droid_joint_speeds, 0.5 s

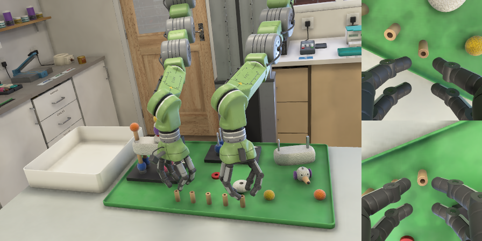R joints -10 44 18 22 149 101 -91, 655 -96 67, 0 0 -100, -34 -94 0, 24, tips 18 -20 146, 18 20 147, -18 20 147, -18 -20 147. L joints -11 41 20 25 21 -94 -20, 686 106 74, 15 9 -99, -50 87 0, 24, tips 18 20 147, 18 -20 147, -18 -21 147, -18 21 146. Torso joints 834. Base. Camera 1462 265 647, -85 -34 -40, -31 94 -15

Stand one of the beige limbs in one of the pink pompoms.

[0.00, 0.01, -0.01, 0.00, 0.00, 0.00, 0.00, 0.81, 0.000, 0.000, 0.000, 0.000, 0.000, 0.000, 0.000, 0.000, 0.000, 0.000, 0.000, 0.000, 0.00, 0.04, -0.04, -0.03, -0.01, 0.02, 0.01, 0.81, 0.000, 0.000, 0.000, 0.000, 0.000, 0.000, 0.000, 0.000, 0.000, 0.000, 0.000, 0.000, 0.000, 0.000, 0.000, 0.000]
